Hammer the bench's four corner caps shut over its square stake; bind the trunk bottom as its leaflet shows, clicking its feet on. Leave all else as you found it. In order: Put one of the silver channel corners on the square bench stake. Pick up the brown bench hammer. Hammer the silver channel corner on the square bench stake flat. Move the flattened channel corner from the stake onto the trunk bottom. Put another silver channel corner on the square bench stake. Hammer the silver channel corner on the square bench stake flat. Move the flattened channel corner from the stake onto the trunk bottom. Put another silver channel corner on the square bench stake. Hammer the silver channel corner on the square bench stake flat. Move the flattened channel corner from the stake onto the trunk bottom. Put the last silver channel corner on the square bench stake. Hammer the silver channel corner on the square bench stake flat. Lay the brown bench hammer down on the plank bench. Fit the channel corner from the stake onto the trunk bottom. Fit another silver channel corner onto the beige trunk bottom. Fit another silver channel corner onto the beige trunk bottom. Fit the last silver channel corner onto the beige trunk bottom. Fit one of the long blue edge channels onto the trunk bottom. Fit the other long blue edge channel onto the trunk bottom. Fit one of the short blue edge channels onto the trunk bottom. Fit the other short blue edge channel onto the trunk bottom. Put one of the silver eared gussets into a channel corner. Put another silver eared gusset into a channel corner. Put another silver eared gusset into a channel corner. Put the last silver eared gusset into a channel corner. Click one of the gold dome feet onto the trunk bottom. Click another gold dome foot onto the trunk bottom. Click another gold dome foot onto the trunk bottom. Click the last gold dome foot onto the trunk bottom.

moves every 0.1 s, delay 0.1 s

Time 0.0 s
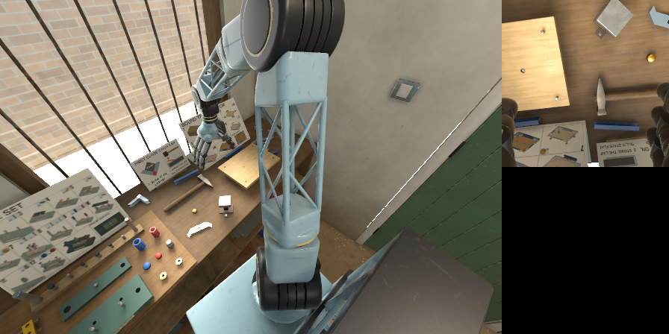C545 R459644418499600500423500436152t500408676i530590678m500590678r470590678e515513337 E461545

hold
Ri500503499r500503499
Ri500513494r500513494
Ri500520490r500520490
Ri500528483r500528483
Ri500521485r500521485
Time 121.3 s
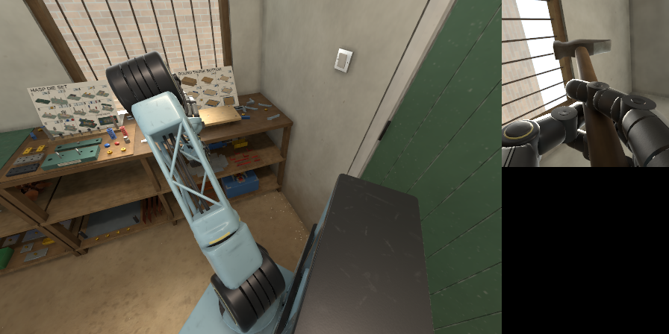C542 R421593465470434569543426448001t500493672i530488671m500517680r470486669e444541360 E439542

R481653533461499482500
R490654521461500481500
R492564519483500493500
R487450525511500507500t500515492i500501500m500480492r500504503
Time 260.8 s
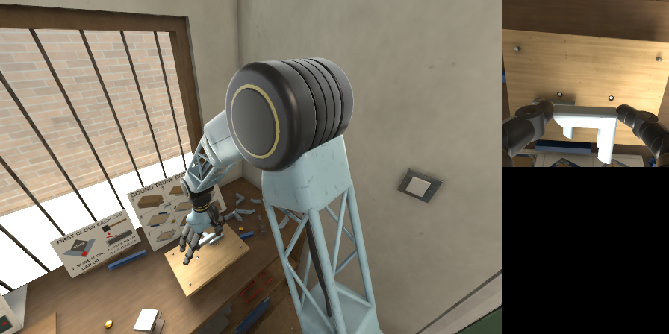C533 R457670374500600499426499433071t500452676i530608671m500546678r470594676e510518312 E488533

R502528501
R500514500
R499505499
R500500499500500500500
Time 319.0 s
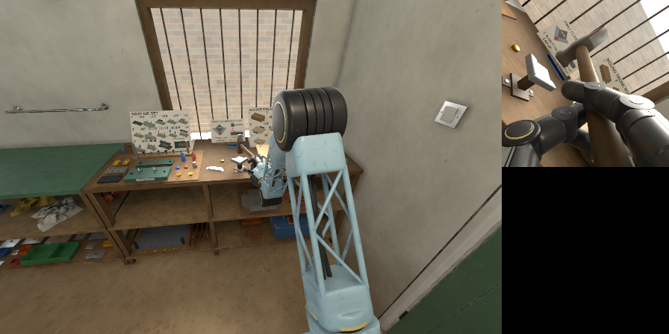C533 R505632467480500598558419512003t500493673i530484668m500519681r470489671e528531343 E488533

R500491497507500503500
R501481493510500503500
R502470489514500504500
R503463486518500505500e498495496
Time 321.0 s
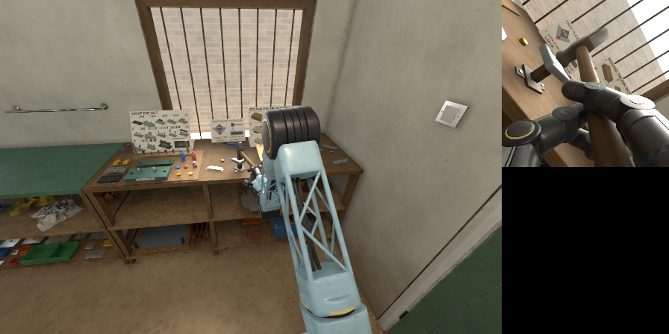C533 R505656469479501598557418512001t500497671i530485669m500521681r470488670e523548360 E488533

R496431515515500504500i500506503m500476490
R501470493505500503500t500514492i500510506m500478491r500499500
R506510480497500500500m500477491r500498499
R506514479496500499500i500511506
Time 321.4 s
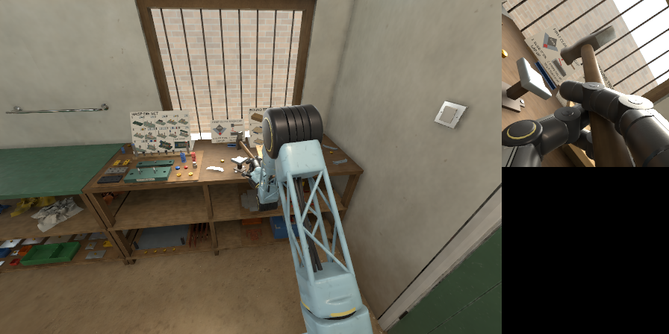C533 R503637473480488597559419502000t500497671i530482667m500520681r470490672e524542355 E488533

R504513484498500500500
R502516492
R500517499501500502500
R501514500
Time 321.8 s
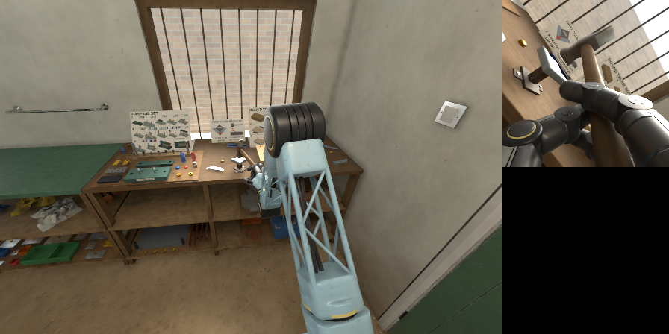C533 R505646466479495598557418508000t500497671i530482667m500520681r470489671e524543356 E488533

R500508500i500512507r500498499
R500502500
R500493500
R500488500
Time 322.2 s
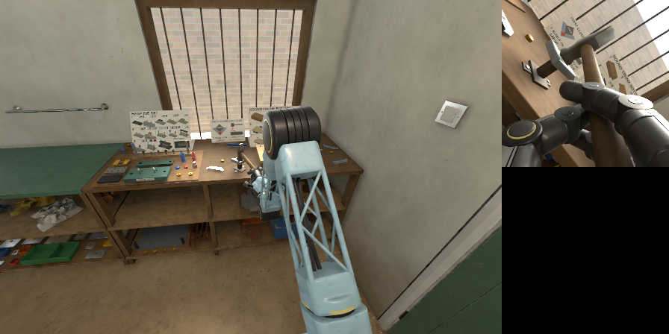C533 R505649466480495598558419508000t500497671i530482668m500520681r470489671e524544357 E488533

R500486500
R500483500
R500476500
R500471500
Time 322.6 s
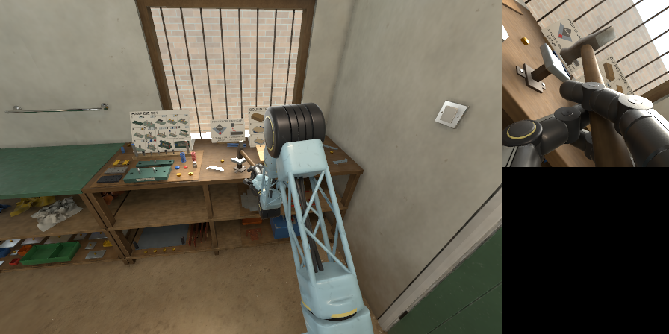C533 R505644466480495598558419508000t500497671i530482668m500520681r470489671e525541354 E488533

R500473500
R500478500
R500487500i500513507r500498499
hold
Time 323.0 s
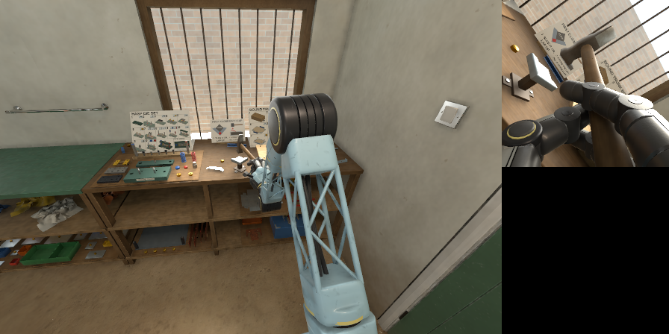C533 R505633467480495598558419508000t500497671i530482668m500520681r470489671e527534346 E488533

hold
R501488496507500502500
R502475491511500503500
R503460485516501504500
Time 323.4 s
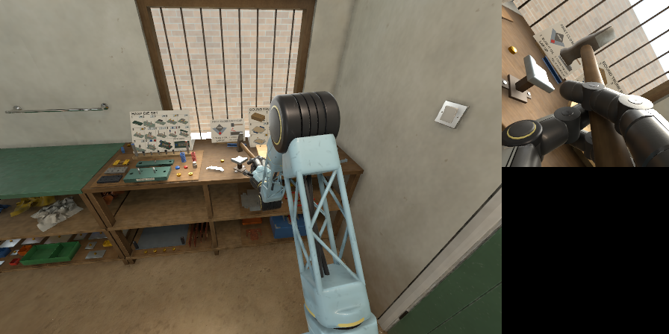C533 R505630465480492598558419505000t500497671i530482668m500520681r470488671e527533345 E488533

R504451482520501504500
R504440479524501504500t500514492i500514508e498490489
R505435477526500505500e499490489
R504438479525500505500e500492492
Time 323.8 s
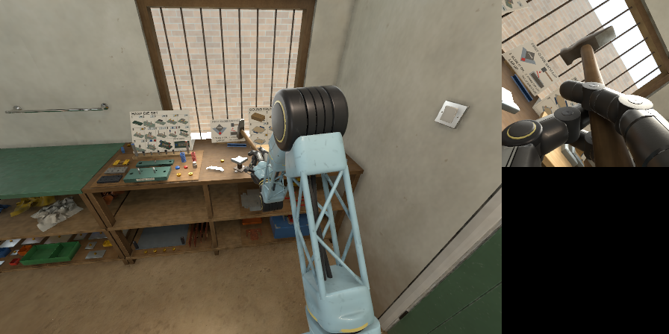C533 R507613459481472594560421489000t500497671i530482668m500520681r470488671e528529340 E488533

R505449483522501504500e501494496
R504462488518501503500e500496498
R502477493512501503500e499499501
R498508507502500501500e497505510
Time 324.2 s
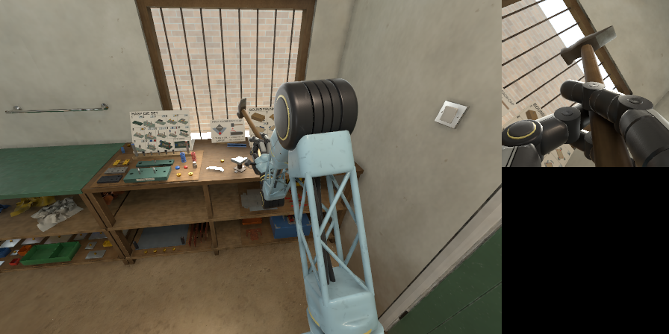C533 R509589450483447583563429467000t500497671i530482668m500520681r470488671e528526336 E488533

R495543521491500498500e494512520
R492592535477500495500e491523533
R491629540466500493500e489531542
R492653531460500491500e488537545
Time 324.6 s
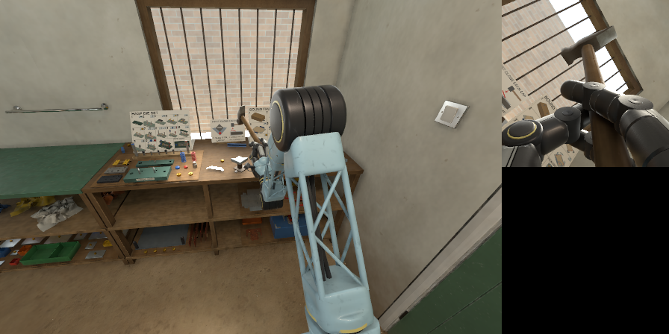C533 R507607458481461590560423479000t500497671i530483668m500520681r470488670e526531343 E488533

R495638519464500491500e489534538
R495542520489500498500e496512514
R493446528513500505500i500506503m500476490r500502501e502489492
R496433515515500505500t500510495i500506503
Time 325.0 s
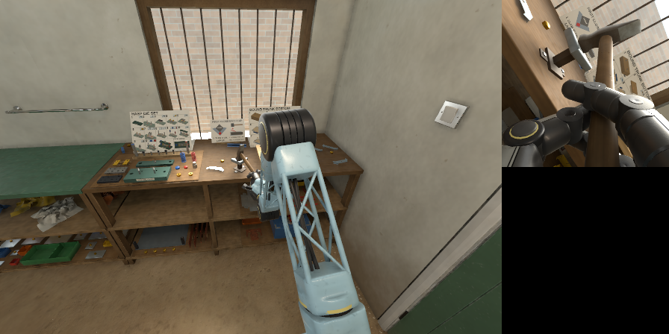C533 R504655469479502598551415512000t500501669i530484669m500520681r470487670e522546358 E488533

R501470493506500502500t500513493i500512507m500481493r500500501
R506510480497500500500t500512493i500512507r500498499
R506513479495500500500i500513507
R504514484497500500500
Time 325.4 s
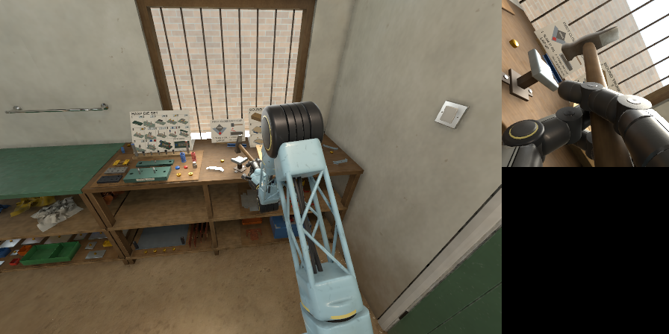C533 R504641469479495598553415507000t500499670i530481667m500517680r470490672e524539352 E488533

R501516493
R500517499
R501514500t500513492i500514508
R501508499
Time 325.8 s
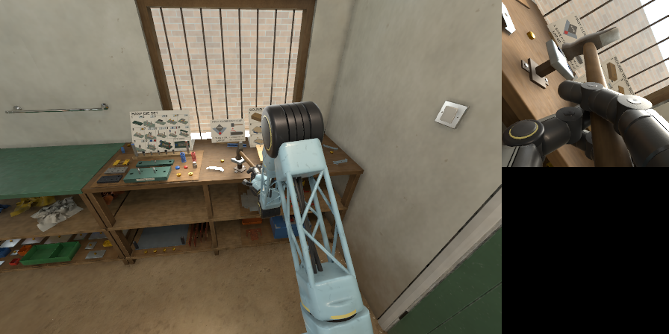C533 R505648466479499598551415510000t500499670i530481667m500517680r470489671e523542355 E488533

R500502500
R500494500i500515508r500497498
R500489500
R499484500
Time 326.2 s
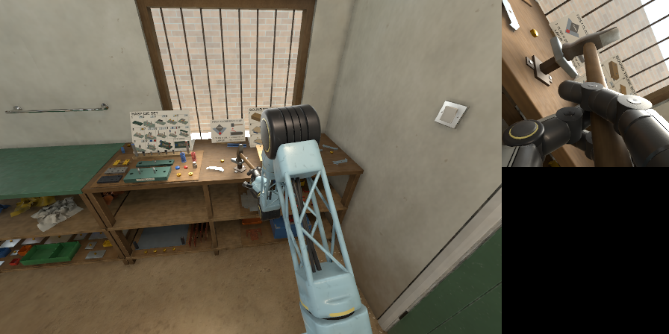C533 R505649466479499598552415510000t500499670i530481667m500517680r470489671e523542355 E488533

R499481499
R498475499i500516509r500499500
R497470499
R497471500
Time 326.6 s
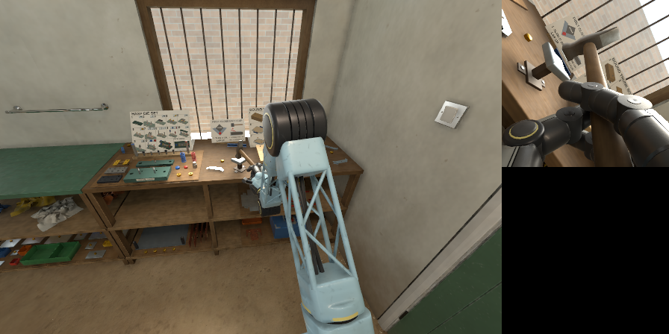C533 R504640466479499598551415510000t500499670i530481667m500517680r470488670e525535348 E488533

R498477499
R499487500
hold
Rt500514491i500517509m500480492r500498498
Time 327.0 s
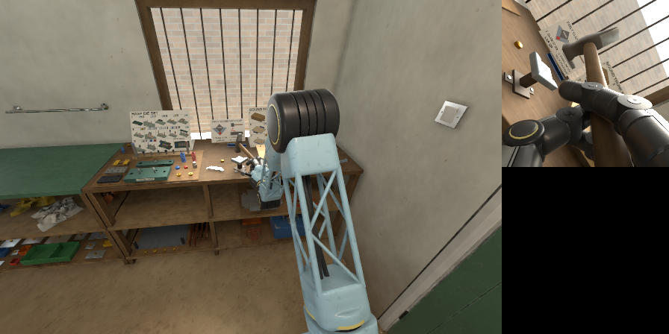C533 R504633466479499598552415510000t500499670i530481668m500517681r470489671e525532344 E488533

hold
R500497499
R500495499e499495499
R500489500e498489500
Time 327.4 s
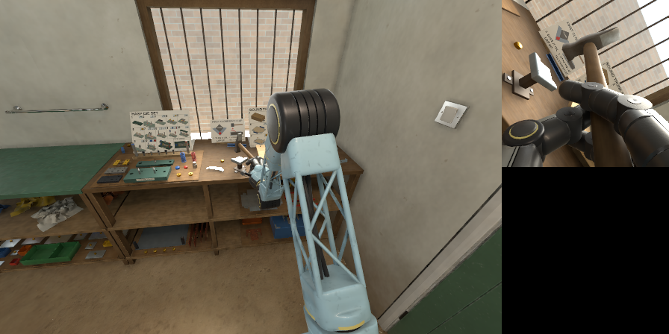C533 R504633466479499598551415510000t500499670i530481668m500517680r470488669e525532343 E488533

R500481500e499483500
R500475500i500518510r500499501e501478498
R500477500e501479498
R500480500e500482500
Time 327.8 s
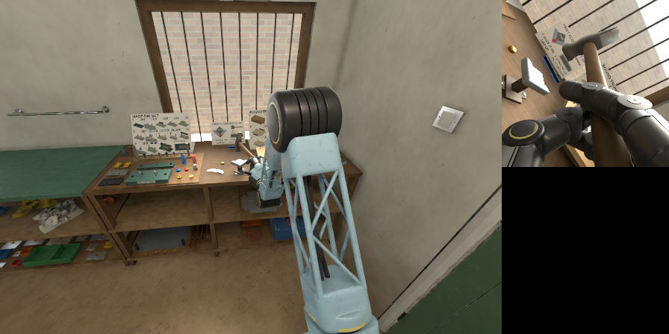C533 R503630466479499598551415510000t500499670i530482668m500517681r470488671e526530342 E488533

R500485500e499484503
R500483500r500498498e500483503
R500482500e499482503
R500481500e500482502
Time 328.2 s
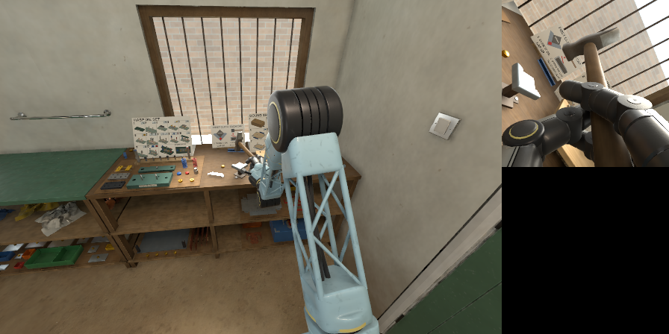C533 R503631466479499598551415510000t500499670i530482668m500517681r470488670e526530341 E488533

R500483500e499483503
R501482500e500483502
R500482500e500483502
R500483500e500483502
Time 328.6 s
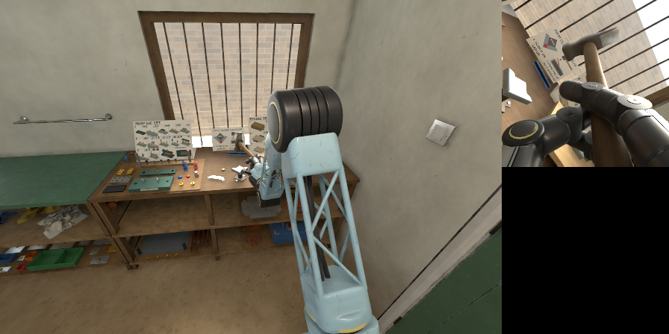C533 R504630466479499598551415510000t500499670i530482668m500517681r470487670e526530341 E488533

R500484500e499484503
R500483501t500515490i500519510r500499500e499483502
R500482500e499483502
R500482500e500483502
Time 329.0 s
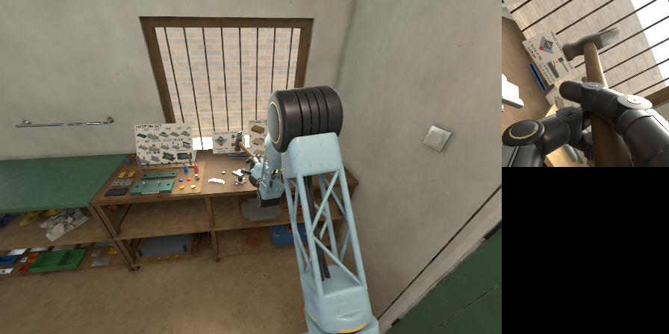C533 R503630466479499598551415510000t500499670i530482668m500517681r470488670e526531341 E488533

R500484500e500484503
R500484500e500484503
R500488500e498486506
Re498492507
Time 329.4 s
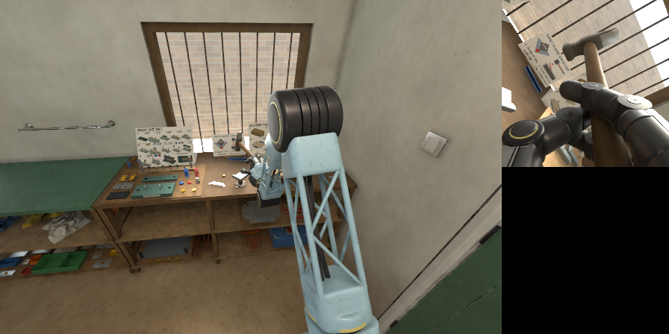C533 R503631466479499598551415510000t500499670i530482668m500517681r470488670e526531342 E488533

hold
hold
hold
hold
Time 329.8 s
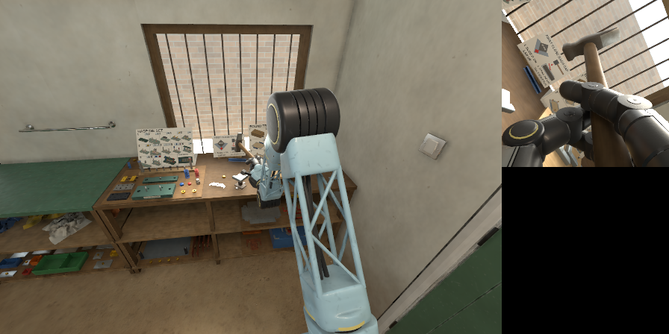C533 R503632466479499598552415510000t500499670i530482668m500517681r470488670e525531343 E488533

R496495509501499499500
R491491519498498495500
R487486528496497490500i500520510
R486483532494496487500
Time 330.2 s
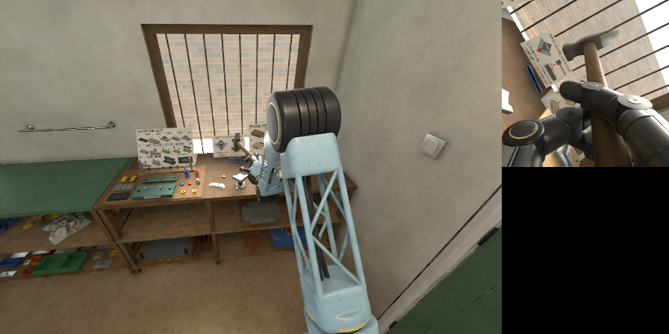C533 R500630472477505597544411515000t500499670i530482668m500517681r470488670e525530341 E488533

R486481533492496488500
R488479531490497491500
R491476526489498492500
R496474522489498492500
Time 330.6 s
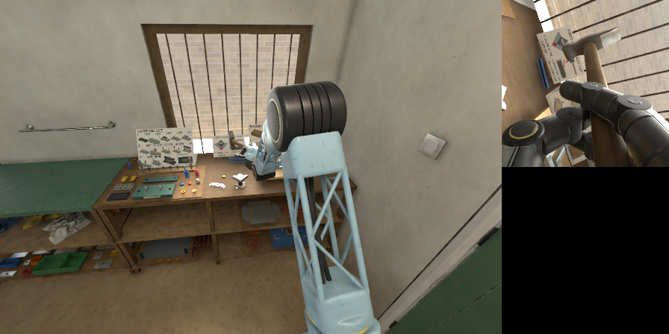C533 R495623485475525594527409531000t500499670i530482668m500517681r470488670e525527336 E488533

R501474517489499492500
R505473512488501492500
R509473506488503492500
R512473502488504492500i500521511
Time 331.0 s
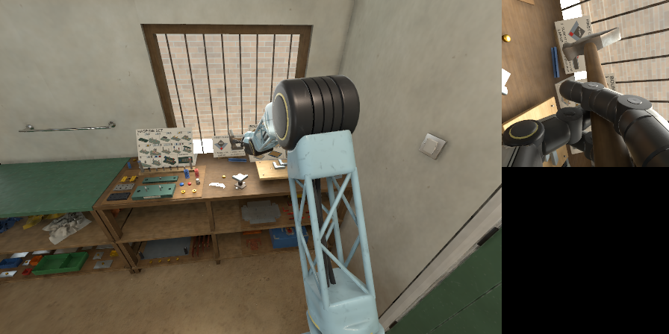C533 R496613491481546587514414549000t500499670i530482668m500517681r470488670e527524332 E488533

R510474495487504493500
R502476488487503493500
R488476479487502492500
R477477472487502492500e489496489
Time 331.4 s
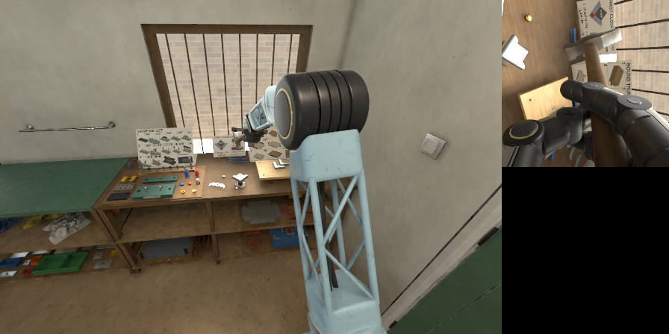C533 R497605486492565575506425566000t500500670i530483669m500518681r470488670e526521327 E488533

R476480466486503492500e488496490
R482481462486505492500
R487482457486508493500
R489485454486511494500
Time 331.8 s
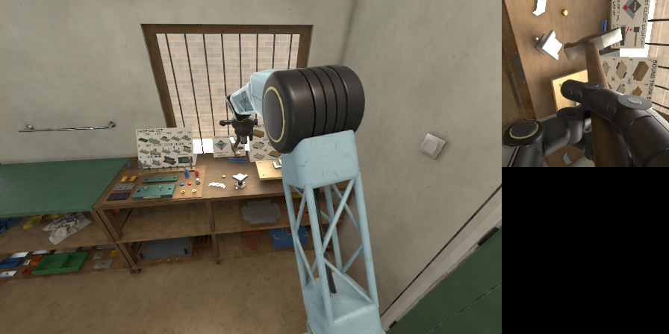C533 R490598471506580559502440580000t500500670i530483670m500518681r470488670e521520322 E488533

R493490455487514495500t500515489i500519509
R497493460489514495500
R499496468492510496500
R500497478495506496500
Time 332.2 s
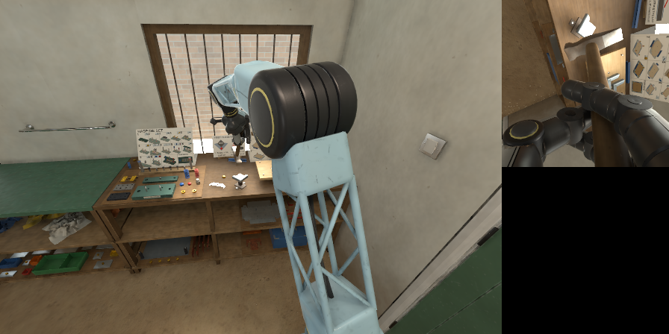C533 R489595455521587544511453588000t500500670i530483670m500518681r470487670e518519319 E488533

R500499488
R500499495500501499500
hold
R500499500
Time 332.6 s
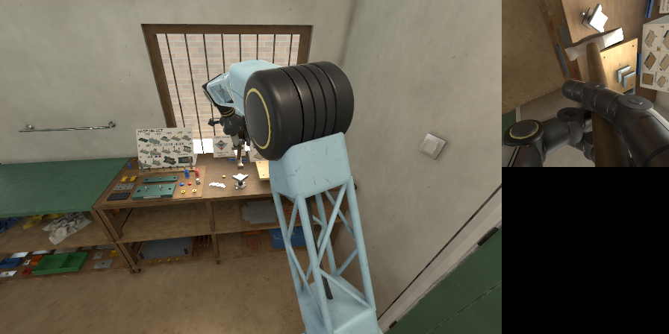C533 R489595451525588539513457589000t500500669i530484670m500519681r470487670e516519318 E488533

R500499500500500500500
Rt500514490i500517508
B502500500
B508500500
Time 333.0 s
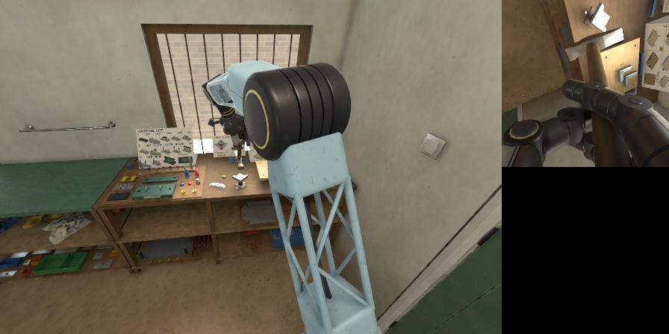C533 R489595451526589538512458590000t500501669i530484670m500519681r470487670e516520319 E488533

B516500500
B526500499
B534500499
B542500499
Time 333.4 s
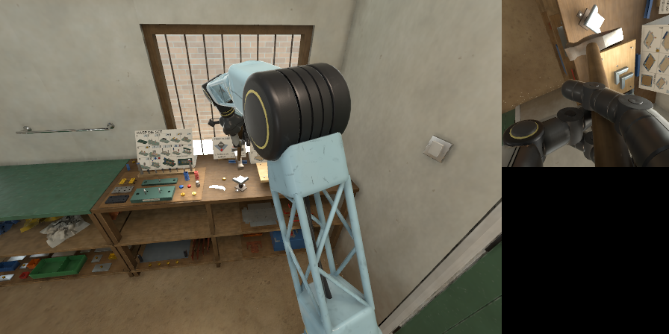C533 R489595451526589538512458590000t500501669i530484670m500519681r470487670e516520317 E488533

B550500499
B557500499
B562500499
B567500499
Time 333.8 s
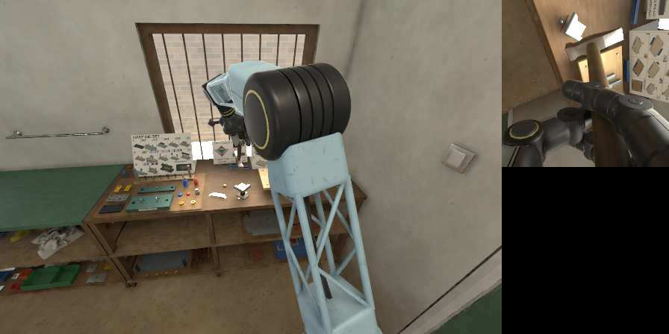C533 R489595451526589538512458590000t500501669i530484670m500519681r470487670e516520318 E488533

B571500499
B573500499
B574500499
B574500499
